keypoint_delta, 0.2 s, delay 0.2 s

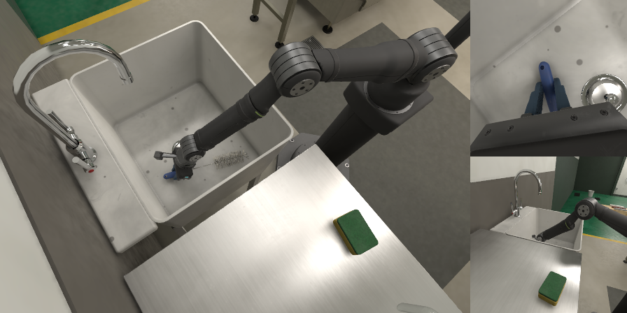R -160 1019 327, -35 93 -10, -27 0 96, 23. Camera 1594, 6 93 37, 100 -7 0

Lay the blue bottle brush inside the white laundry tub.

R500507501494499521506500476
